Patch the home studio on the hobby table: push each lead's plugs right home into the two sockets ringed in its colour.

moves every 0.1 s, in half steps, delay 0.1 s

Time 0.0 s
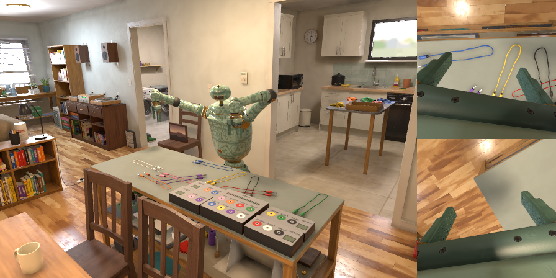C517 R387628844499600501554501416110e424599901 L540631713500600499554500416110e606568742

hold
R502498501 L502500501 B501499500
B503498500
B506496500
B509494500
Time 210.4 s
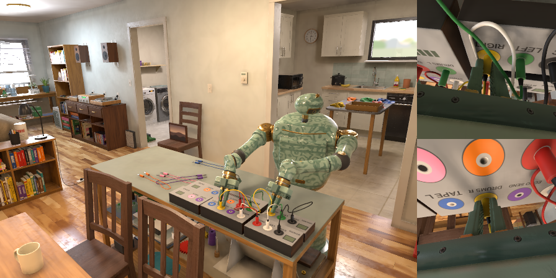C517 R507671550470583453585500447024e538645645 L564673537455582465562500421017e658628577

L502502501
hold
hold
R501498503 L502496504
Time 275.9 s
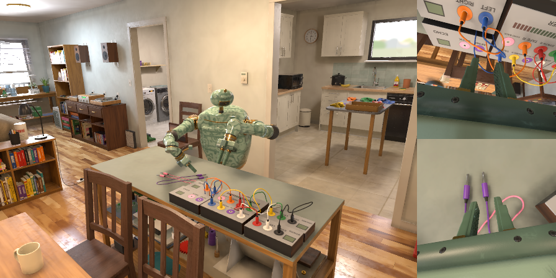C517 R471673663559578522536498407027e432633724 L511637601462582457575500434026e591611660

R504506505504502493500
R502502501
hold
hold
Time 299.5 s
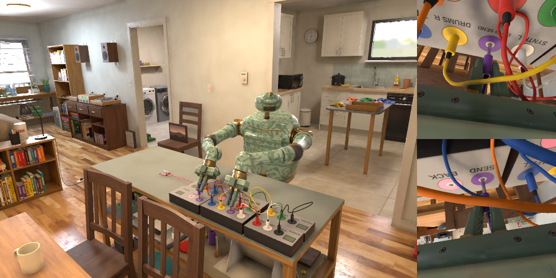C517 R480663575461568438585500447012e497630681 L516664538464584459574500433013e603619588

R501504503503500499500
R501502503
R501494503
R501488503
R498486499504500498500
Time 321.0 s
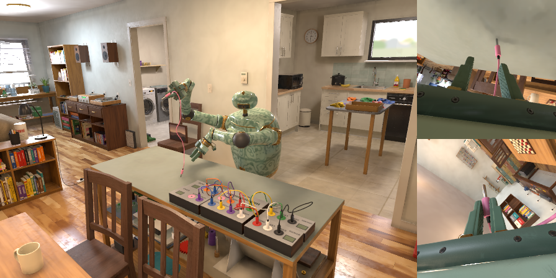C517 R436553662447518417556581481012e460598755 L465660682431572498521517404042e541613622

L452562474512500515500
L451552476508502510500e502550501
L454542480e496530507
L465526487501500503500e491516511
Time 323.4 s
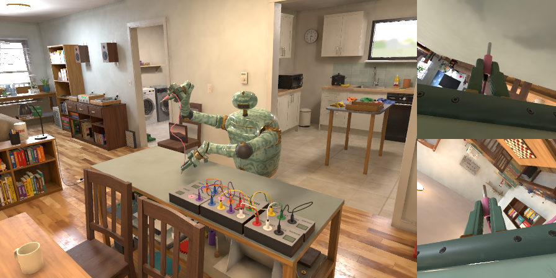C517 R432559669443522420562575477012e458601761 L451668669424565505517527405012e545624617

R471584563501522469500 L534428429490506489500
R475584560502522468500 L538432427490506489500
R479584558502522468500 L538436422489504491500
R480584554502522468500 L539438421489504491500
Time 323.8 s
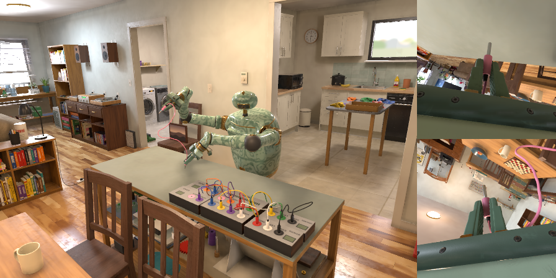C517 R426578683437535430572560465012e454609773 L459653655429570504513519403012e556611610

R481584552501522469500 L539440421490506489500
R484582551501522469500 L539444421490506489500
R486582551501522469500 L540446419490506489500
R488578547501522469500 L540446416489506488500
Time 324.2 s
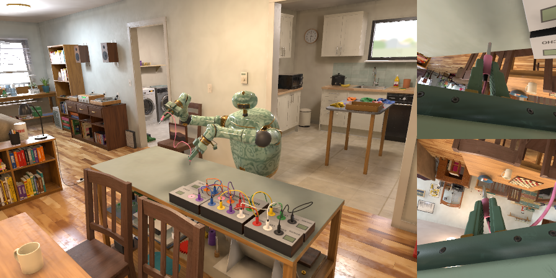C517 R421596694436549441577542452012e454615783 L467640638434576502510511401012e568604605

R490576546502522468500 L539452421489506488500
R489574543502522468500 L531466441489506488500
R491570540501522469500 L518478464491504492500
R493566536501522469500 L508490484493502496500
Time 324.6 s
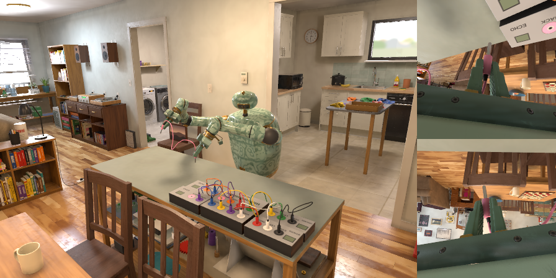C517 R419613704440564451575524439012e454619791 L475630622441581499506503400012e575601603

R495560533501522469500
R498550529501522469500 L501498498
R499540523500520471500
R500524514500516478500
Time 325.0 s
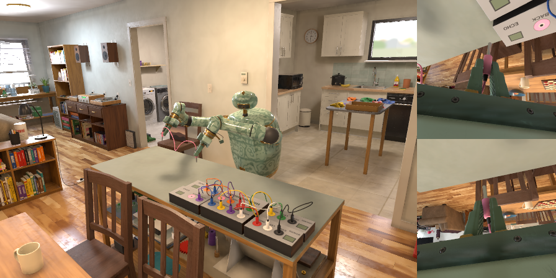C517 R418627712449576461568508427012e455621796 L476629620443582497505500400012e576600603

R502510508501510487500
R503502502500506493500
hold
hold
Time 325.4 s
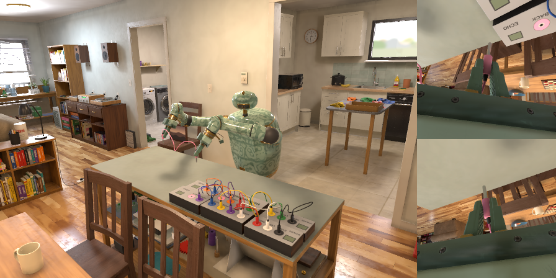C517 R418630714455582465561500421012e455620796 L476629620443582497505500400012e576600603

hold
hold
B500500504
B500500514
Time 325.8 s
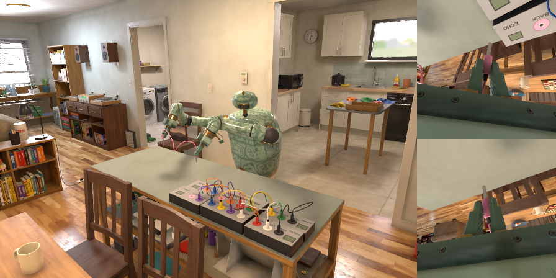C517 R418630714455582465561500421012e455620796 L476629620443582497505500400012e576600603

B500500529
B500499543
B500499554
B499499562
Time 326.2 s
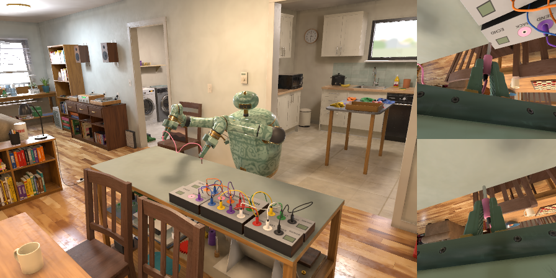C517 R420630700458582461567500426012e451620785 L486629611443582492513500401012e587600603

B499499569
B500499573
B500499573
B500500570
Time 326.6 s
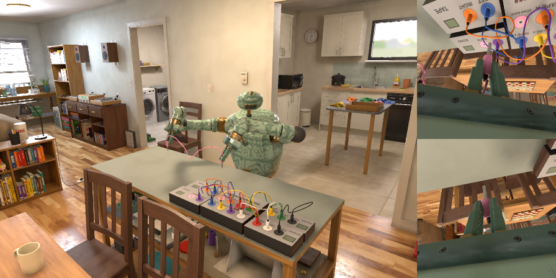C517 R432630667466582454581500441012e445620756 L515629594446582481533500405012e615600606

B499500565
B499499556
B500499546
R498498503 B500500532
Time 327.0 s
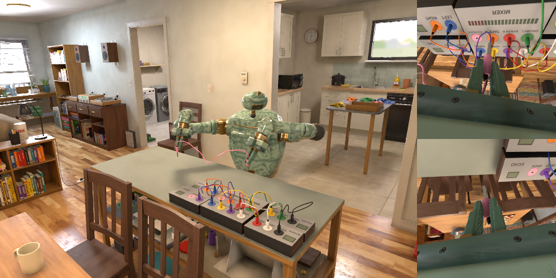C517 R451630638476582448591500458012e446620728 L546629582450582471550500414012e641600614

B500500518
hold
hold
hold
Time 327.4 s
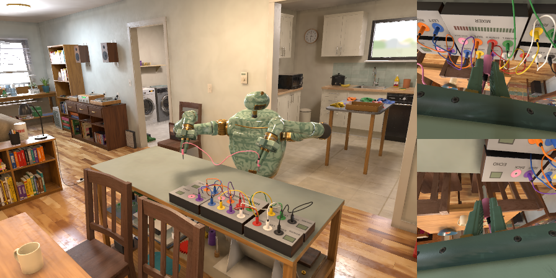C517 R457630630479582447593500464012e447620719 L556629580452582468556500417012e649600618

hold
hold
hold
hold
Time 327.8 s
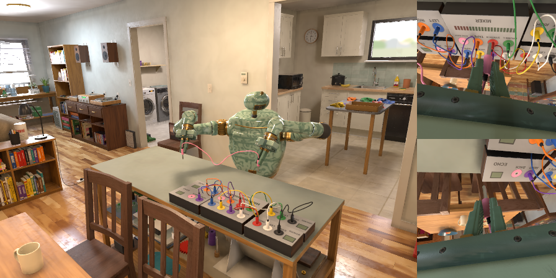C517 R457630630479582447593500464012e447620720 L556629580452582468556500417012e649600618

R508498481 L480496501500502500500
R517496459 L454496501500504500500
R523496434 L427496503
R529496419 L408494502500504500500
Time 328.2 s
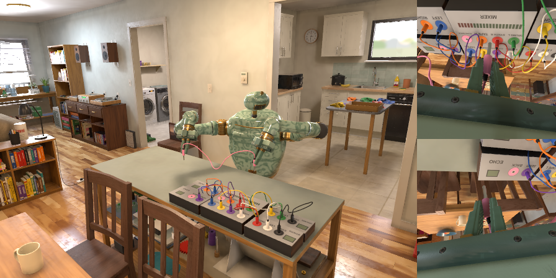C517 R459630624480582447593500464012e448619715 L549629580452582469554500416012e645600617

R533496412 L399496501500506500500
R534496410497502501500 L400504500500506500500
R535498409 L412522496498506499500
R534504410 L423542491498506499500
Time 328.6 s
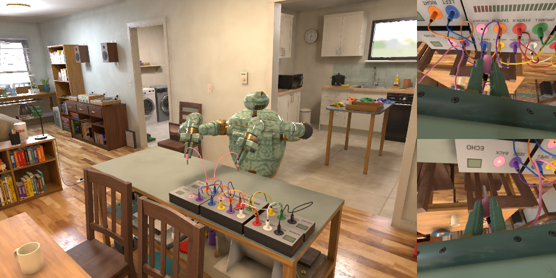C517 R466630604479582447593500463012e457618698 L528629580452583472551500414012e624599616

R530516417 L439564484500506500500
R523534427 L451580480500506500500
R513560451497502501500 L456586479e455546504
R500582474 L459582478
